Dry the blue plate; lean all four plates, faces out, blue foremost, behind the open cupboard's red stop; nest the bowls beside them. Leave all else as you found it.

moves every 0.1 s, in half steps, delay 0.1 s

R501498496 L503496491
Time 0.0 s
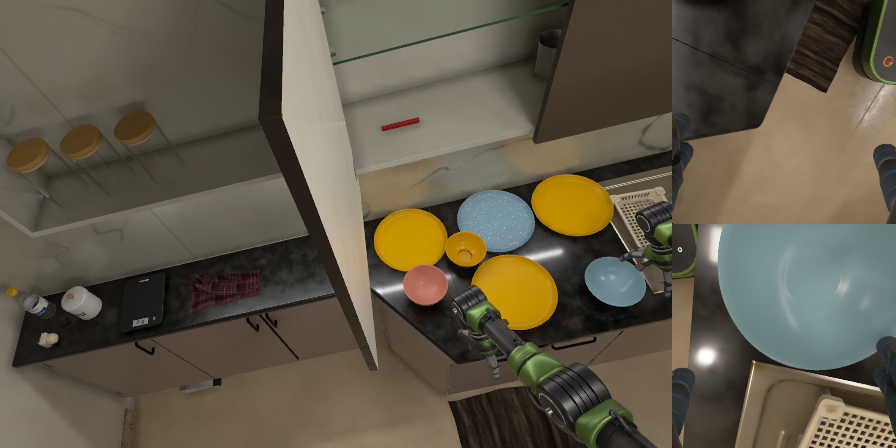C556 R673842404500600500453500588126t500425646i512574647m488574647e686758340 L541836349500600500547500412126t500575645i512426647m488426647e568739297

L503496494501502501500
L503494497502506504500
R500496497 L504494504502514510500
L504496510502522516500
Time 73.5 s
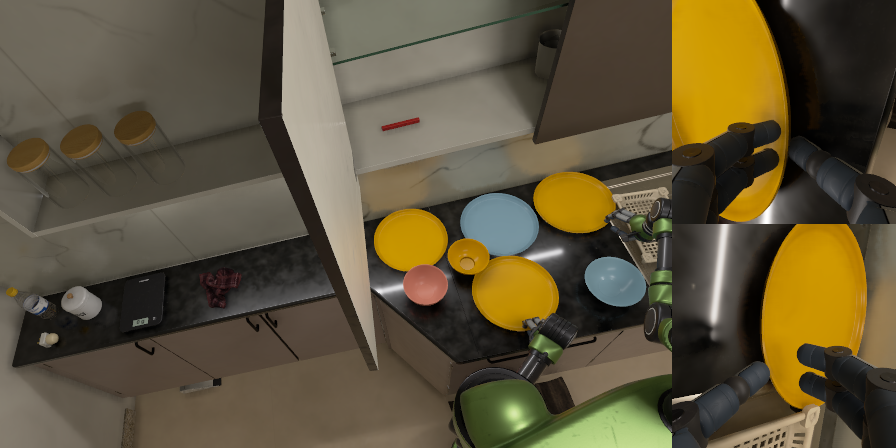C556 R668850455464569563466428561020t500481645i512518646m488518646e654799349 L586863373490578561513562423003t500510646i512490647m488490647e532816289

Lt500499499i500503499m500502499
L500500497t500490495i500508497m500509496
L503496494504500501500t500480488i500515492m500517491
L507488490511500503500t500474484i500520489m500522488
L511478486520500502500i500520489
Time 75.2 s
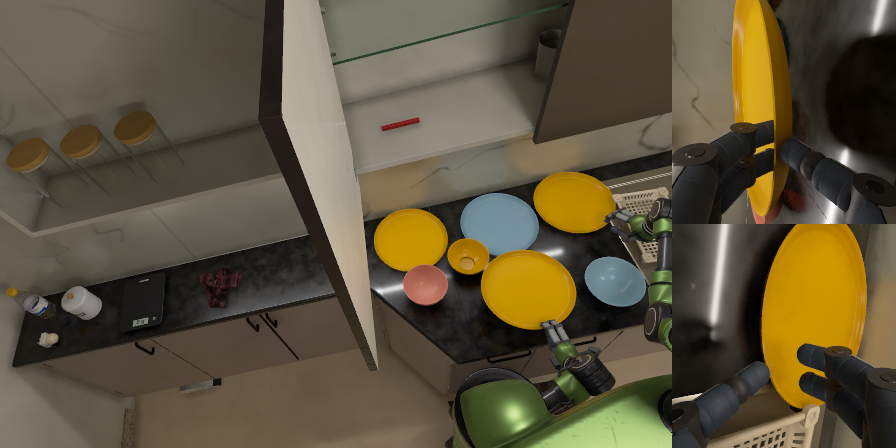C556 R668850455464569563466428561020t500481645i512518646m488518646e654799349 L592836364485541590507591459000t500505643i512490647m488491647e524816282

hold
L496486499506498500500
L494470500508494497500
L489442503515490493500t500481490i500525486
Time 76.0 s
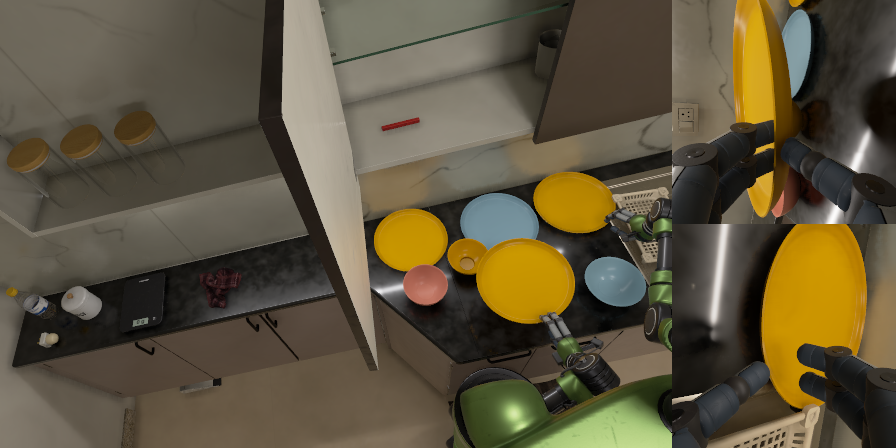C556 R668850455464569563466428561020t500481645i512518646m488518646e654799349 L589821366479531593516595472000t500505643i512490647m488491647e525816283

L468346505539470479500
L468346505538472478500t500481491i500526485m500524486
L465346505539472476500
L465344508538472475500
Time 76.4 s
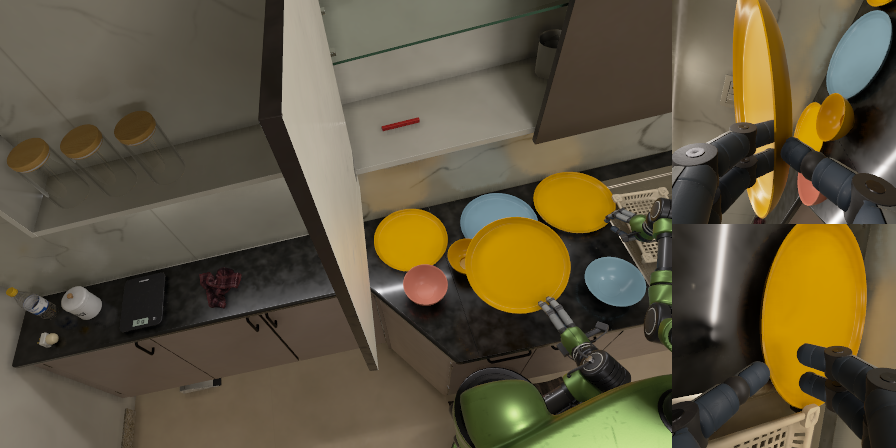C556 R668850455464569563466428561020t500481645i512518646m488518646e654799349 L584796367467516593530595494000t500506643i512490647m488491647e530816285

L463344509538472475500
L464346515536472474500
L462348519536474474500
L460348528535476475500
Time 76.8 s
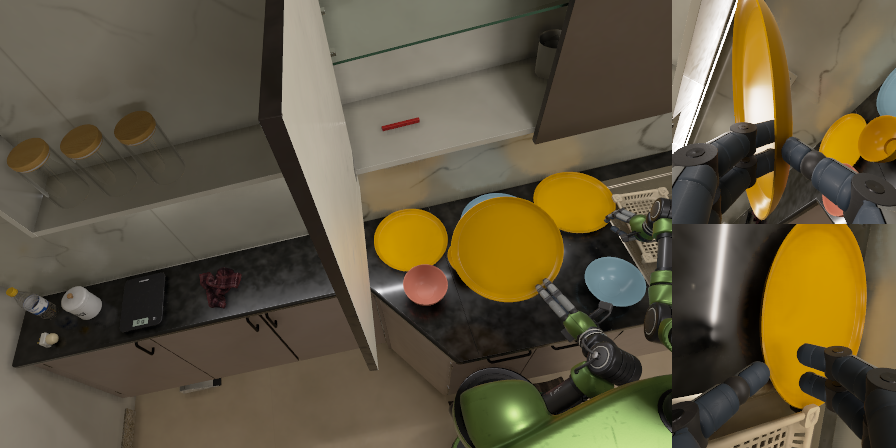C556 R668850455464569563466428561020t500481645i512518646m488518646e654799349 L579771370455504589543589518000t500506643i512490647m488492647e540815290

L458350535535478475500
L457352542532480475500
L456356552531480477500
L456360561529484478500t500482491i500527484
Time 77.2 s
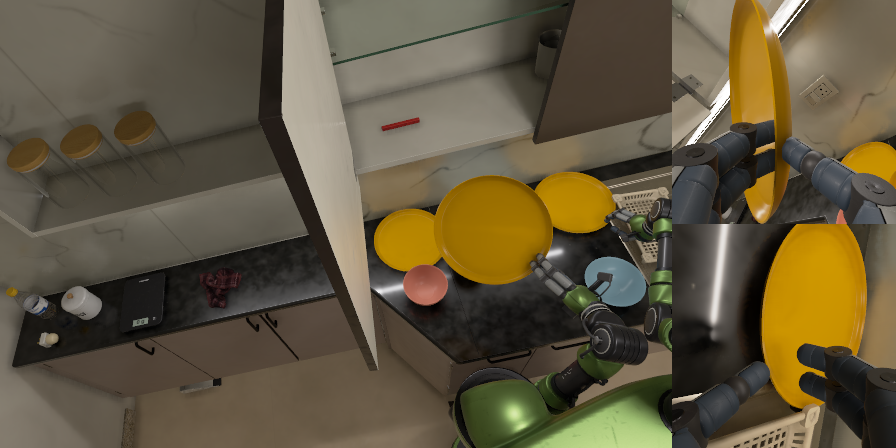C556 R668850455464569563466428561020t500481645i512518646m488518646e654799349 L573750375445497584551578536000t500506643i512490647m488492647e555811299

L454362569528486479500
L452366573526490478500
L450368579525492480500
L448372581524494481500
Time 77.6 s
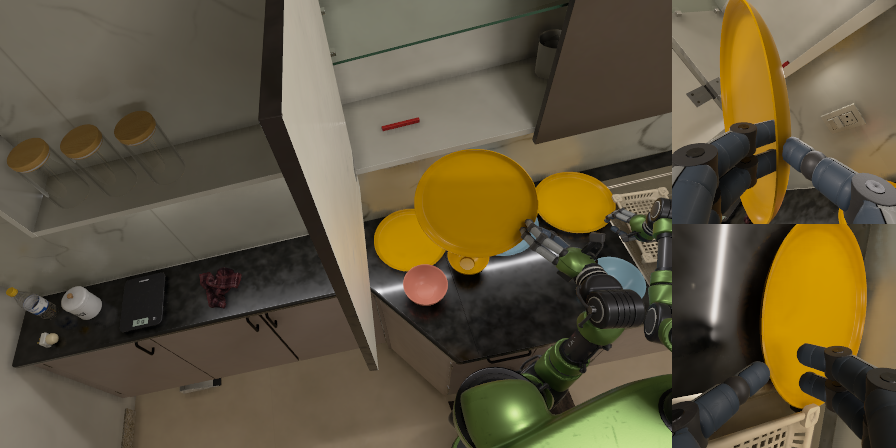C556 R668850455464569563466428561020t500481645i512518646m488518646e654799349 L565725387437493577557563553000t500506644i512490647m488493646e568801315

L447372582524496484500
L445372581522496485500
L444374576522498485500
L447384568519498485500t500482491i500528483m500521489
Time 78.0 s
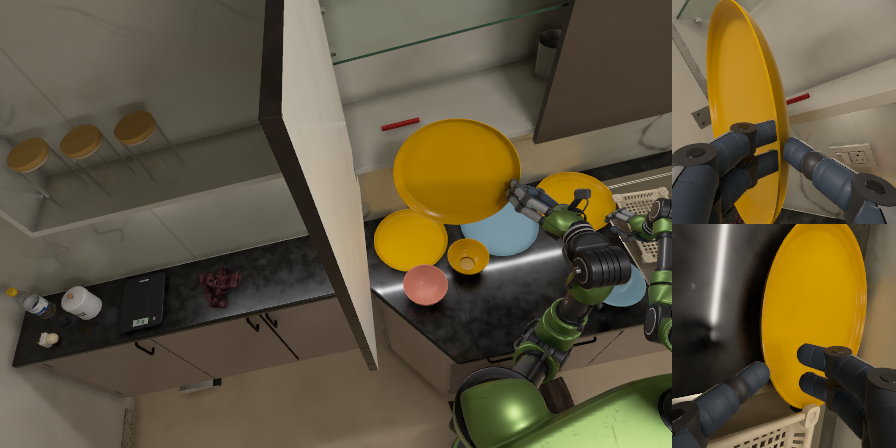C556 R668850455464569563466428561020t500481645i512518646m488518646e654799349 L557705401433490574561550562000t500506644i512490647m488493646e572788334

L452398556517500488500
L461420541513500493500
L472442526510500496500
L485466513
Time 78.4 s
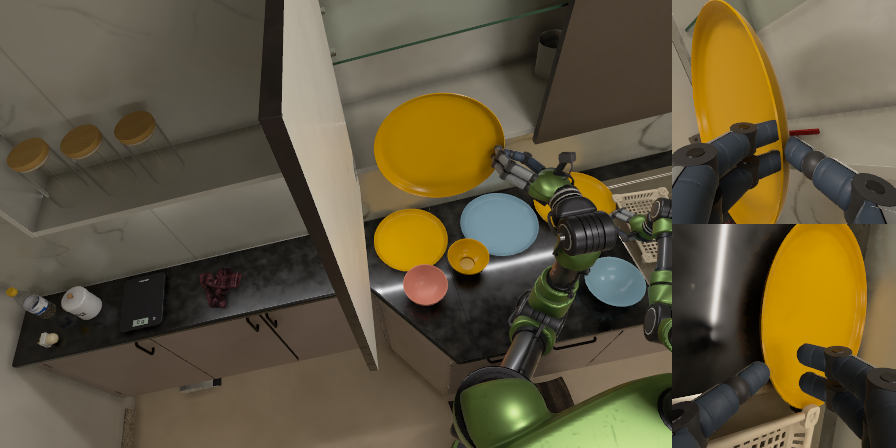C556 R668850455464569563466428561020t500481645i512518646m488518646e654799349 L550690410432489573564540566000t500507644i512490647m488494645e571774349

hold
L496494499
hold
hold
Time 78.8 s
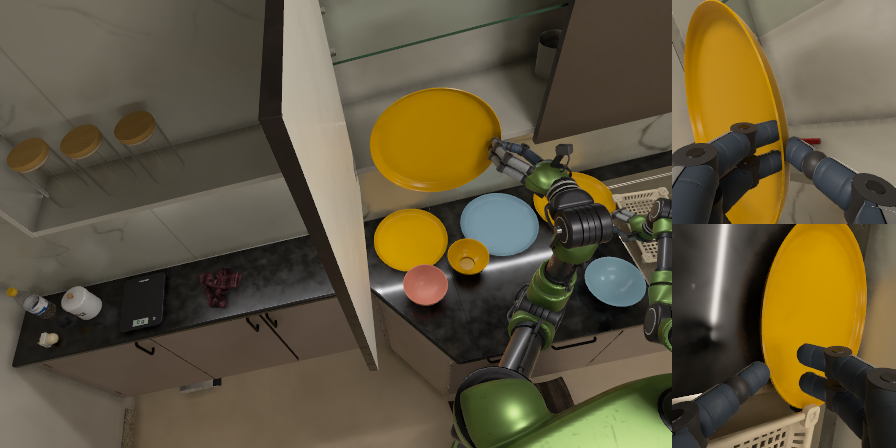C556 R668850455464569563466428561020t500481645i512518646m488518646e654800349 L549686412432488572564538567000t500507644i512490647m488494645e570771352

Li500528482m500519490
hold
L497498494
hold
hold
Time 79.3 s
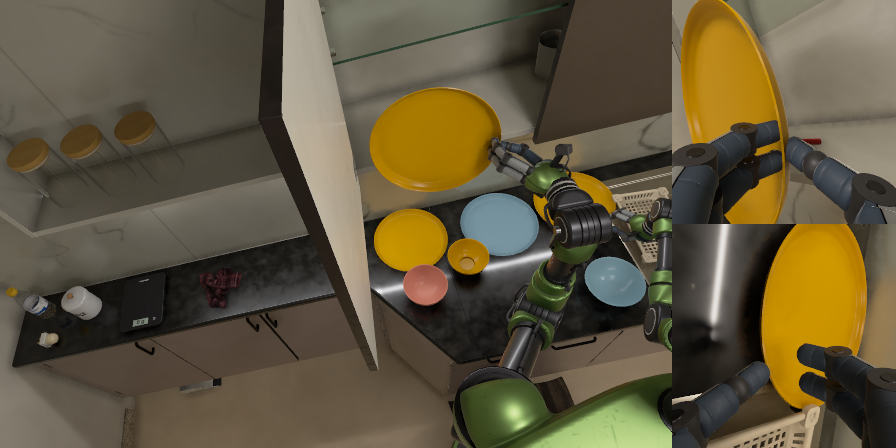C556 R668850455464569563466428561020t500481645i512518646m488518646e654799349 L548686412432488572564538567000t500507644i512491647m488494645e570771352

hold
R497504500499500499500 L492496509499500504500
R493512504497500497500 L489494526499500507500
R489524512491500495500 L480490556499498510500
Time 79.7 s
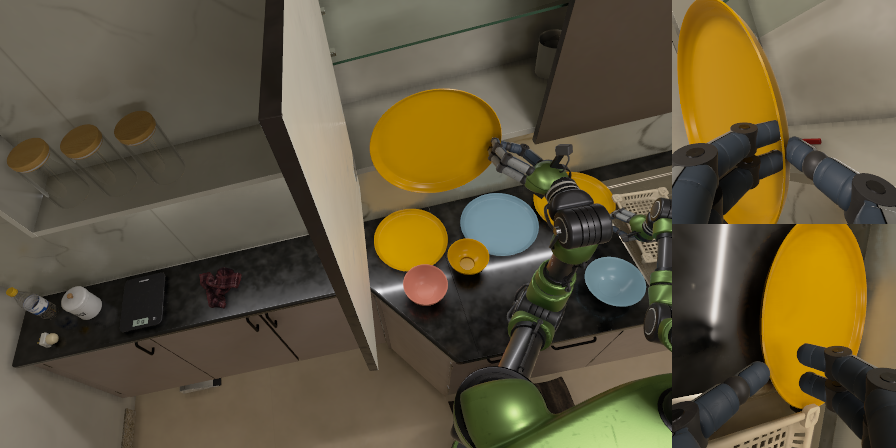C556 R668850455465569563466428561020t500481645i512518646m488518646e654799349 L548686412432488572564538567000t500507644i512491647m488495645e570771352

R486536517488500492500 L474490583499496513500
R485542522486500492500 L467490610499496513500t500480490m500518491
R485546522486500492500 L465492624
R486536517487500493500 L465494632500500506500
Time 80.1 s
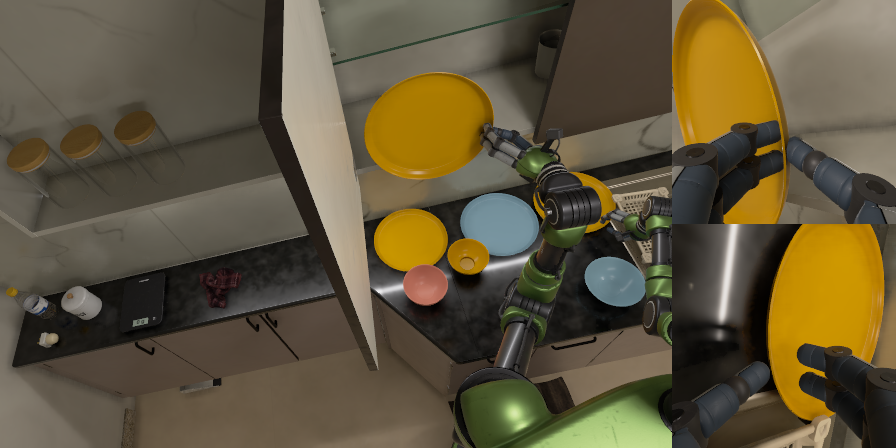C556 R667855457467573559464432564020t500481645i512518646m488518646e653796353 L546685422431485571561542567000t500508645i512491647m488495645e564769356

R489526512491500495500 L465496632
R493514504 L466496625
L469498614
R497500497499500499500 L473498601
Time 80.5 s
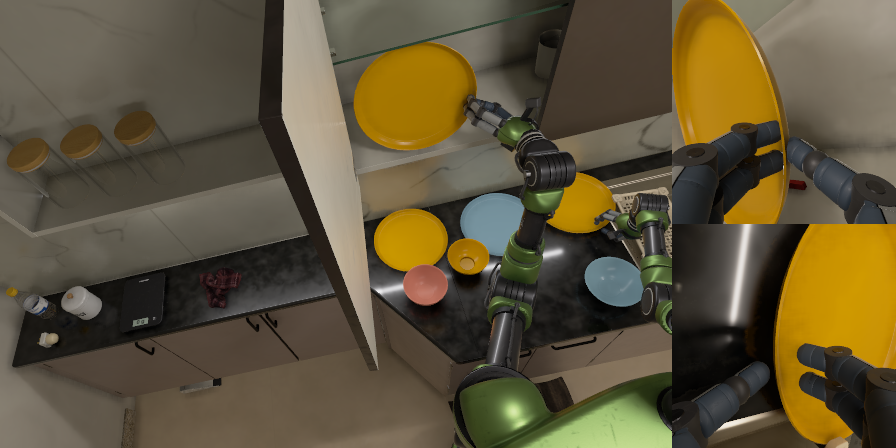C556 R665862460469578554462438568020t500481645i512518646m488518646e653791359 L540684446431484571559544568000t500508645i512491647m488495646e556765363

R498498496 L477498591
L477498585
L478498581
Rt500499501 L478500576
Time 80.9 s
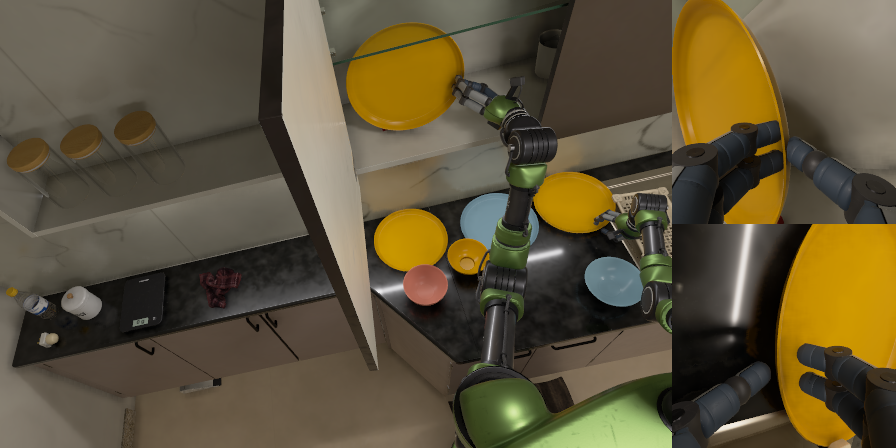C556 R665862460470579554462438569019t500482645i512518646m488518646e653791360 L536684462431484571559544568000t500508645i512491647m488495646e551759367

L479504568
L482512554i500528481m500517491
Rt500498501 L487518540
L492526523
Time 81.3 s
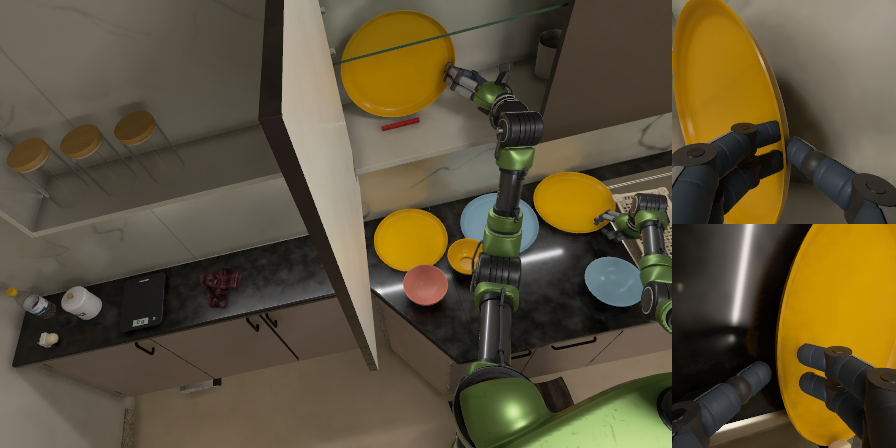C556 R665862460470579554462438569019t500482645i512518646m488518646e653791360 L533685475431484571559544568000t500508645i512491647m488495646e548753370

L496530510
L497528500
Rt500497500 L497518497
L497510497
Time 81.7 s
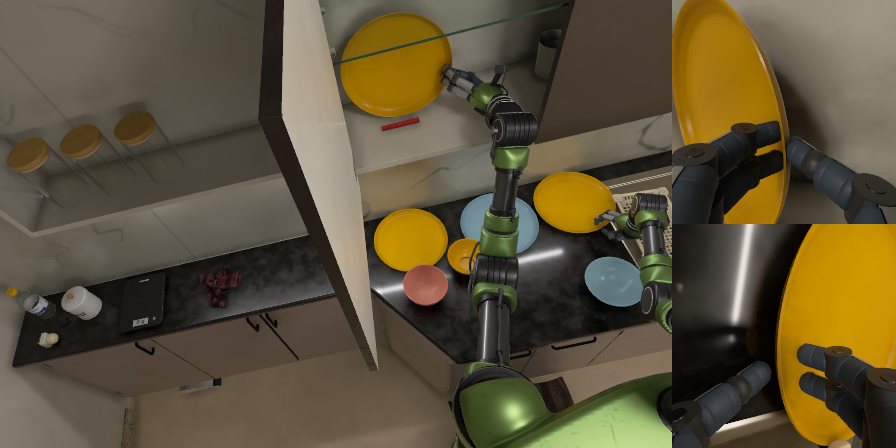C556 R665862460470579554462438569019t500482646i512518646m488518646e653791360 L532690478432484571559544567000t500508645i512491646m488495646e547755370

L497504497
hold
Rt500497501
hold
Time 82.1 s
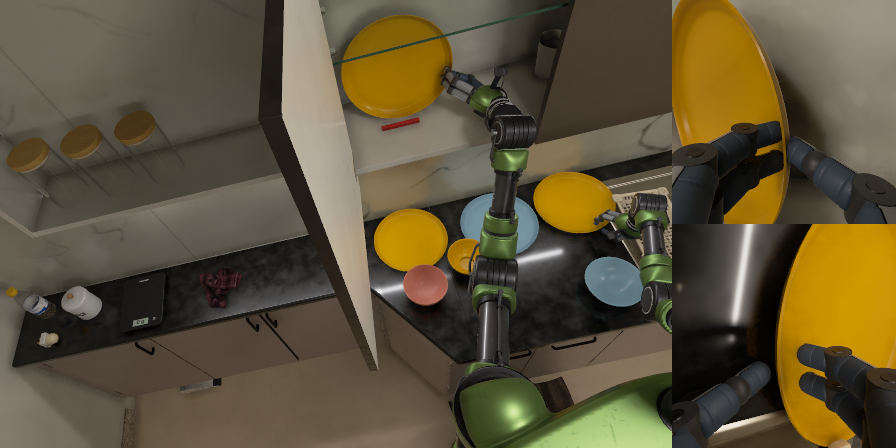C556 R665862460470579554462438569020t500481645i512518646m488518646e653791360 L532691478432484571559544567000t500508645i512492646m488495646e547756369

hold
R499500499t500503500i500495500m500495500 L498498496500500500500t500490496i500515492m500509496
Rt500504500 Lt500499500i500501500m500501500
R499502499t500504500 Lt500501500i500499500m500499500
Rt500504500i500495500m500495500 L500500494t500503500i500498500m500498500
R497502497t500504500i500495500m500495500 L503500489t500504499i500497499m500497499
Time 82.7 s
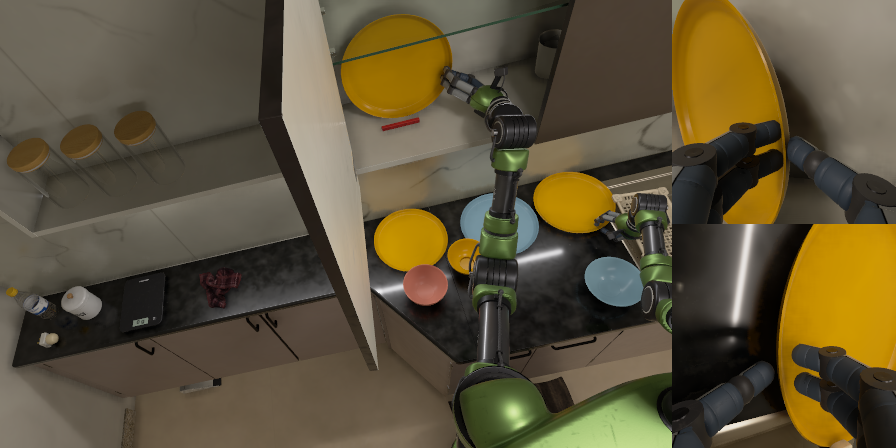C556 R665862461470579553462438569012t500485645i512514646m488514646e653791360 L532691478432484571560544567001t500509645i512490647m488493646e547756369

Rt500504500i500495500m500495500 L508502483t500505499i500495499m500494499
Rt500504500i500495500m500495500 L513504471500500497500t500505500i500496500m500493500
Rt500504500i500495500m500495500 L512508462501500493500
R497496494504500501500t500504500i500495500m500500499 L496512452505502483500m500497501
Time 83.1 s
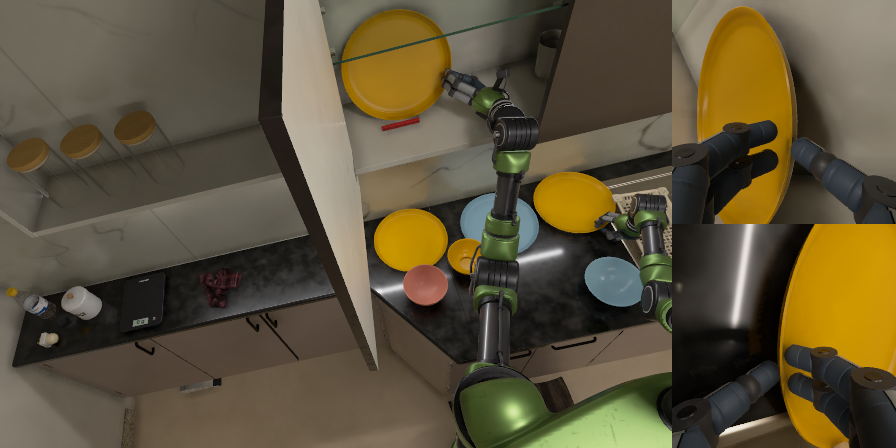C556 R665863461470579554462438569003t500489645i512509647m488509647e653791360 L533692476432484571560544567010t500514645i512486646m488488646e548757369

R497490492507500504500t500504498i500496498m500496498 L470518450506504473500
R495482487516500509500t500514493i500489494m500488494 L434520454512504462500
R493468485524500512500t500522486i500482489m500480490 L400522460513506452500
R492454479533500518500t500524485i500480489m500480490 L376522471513506449500
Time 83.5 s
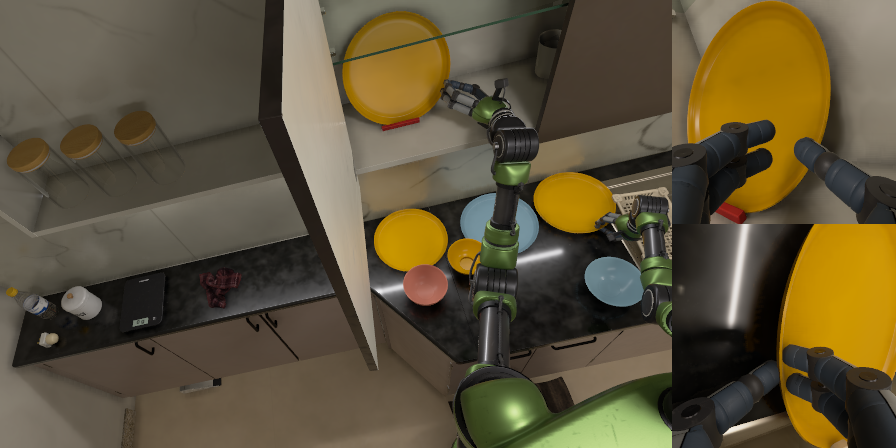C556 R665862460468576556463435567000t500491645i512507647m488508646e653793358 L531694469431490572566534567014t500516645i512485646m488485647e546763367

R492438476540500522500m500480490 L368520482513506452500
R497420475543500524500t500522487i500479489 L378514500512504459500
R502408472543500524500t500521488m500479489 L396510520509504467500
R505406474536500520500i500478488 L422502542505502477500
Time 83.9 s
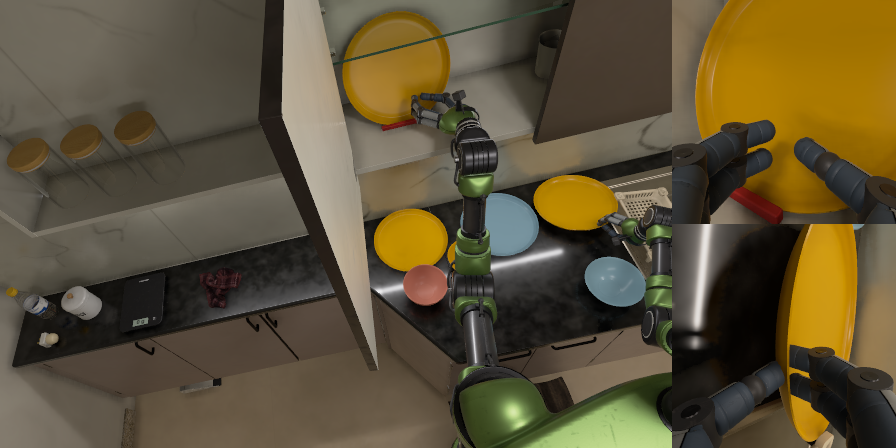C556 R663853457461560570471420553000t500494643i512507647m488508647e652802345 L511698466433503574574510567014t500516645i512485646m488485647e533767366

R506414476529500516500 L443496557504502487500
R508432480520500511500 L463490565
R505450483 L476490563
R504470490 L483492553t500502501
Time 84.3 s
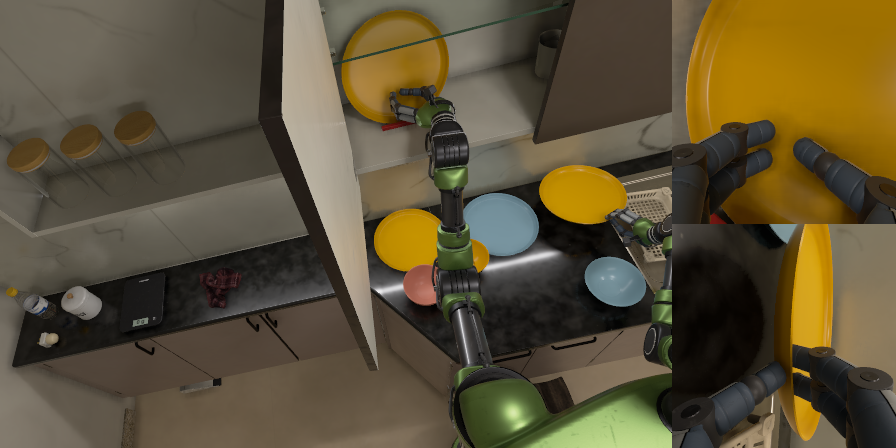C556 R664839454456544579479410538000t500494643i512508647m488508647e652806337 L501698474434508575575500566013t500515644i512485646m488485647e525762369

R500484494504500501500 L488494541
Rt500519489i500476486m500477487 L491494527t500503502
L495496514
L496496504
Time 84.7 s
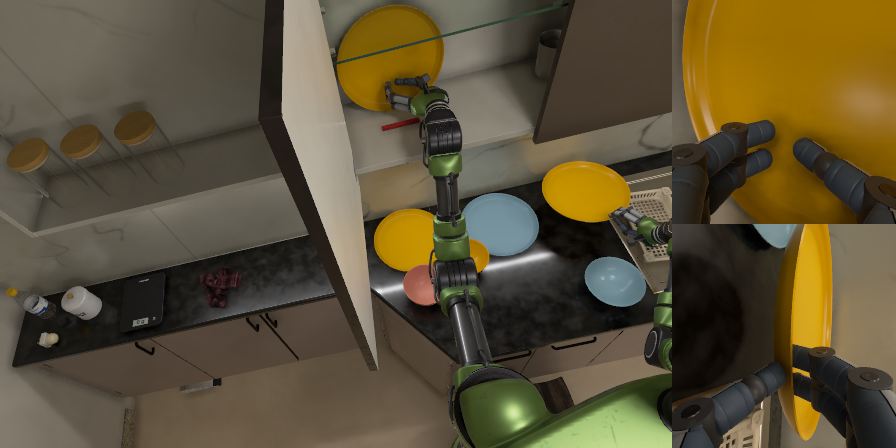C556 R665836453456541580480409536000t500494643i512508647m488508647e653807335 L499697483434508575575500566013t500516645i512485646m488485647e524757371

L497498497
L498498490
L502500480
L509500459t500499499
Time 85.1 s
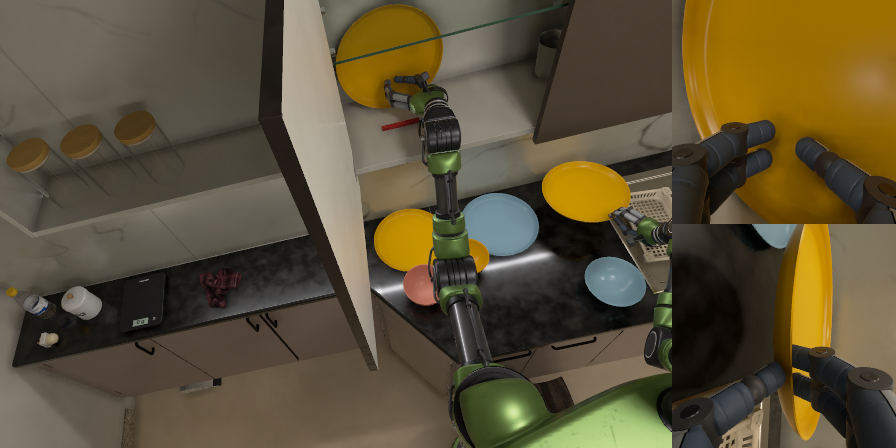C556 R665836453456541580480409536000t500494643i512508647m488508647e652807335 L499697483434508575575500566015t500517646i512485646m488485647e524756372

L518500434
Rt500519490 L529496403
R500496497 L539496380
L550490363
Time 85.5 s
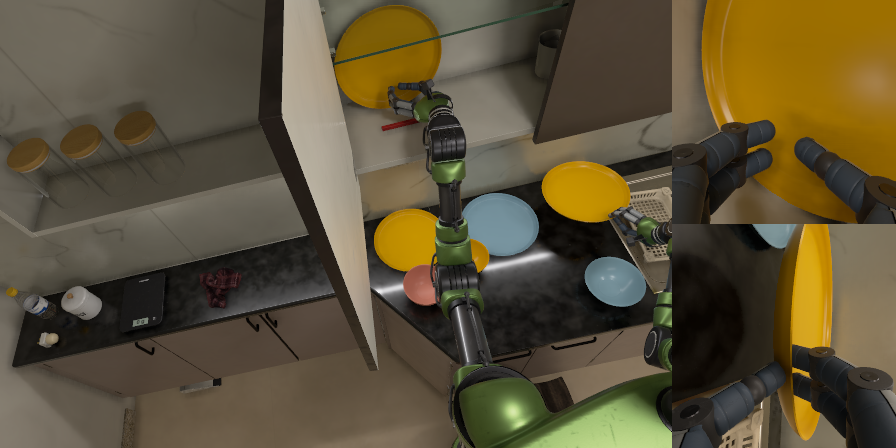C556 R665836453456541580480409536000t500494643i512508647m488508647e652807335 L501697475434508575575501566014t500516645i512485646m488485647e525762369

L560488356
L568482353
L578476354
Rt500518491i500476486m500477487 L588472355
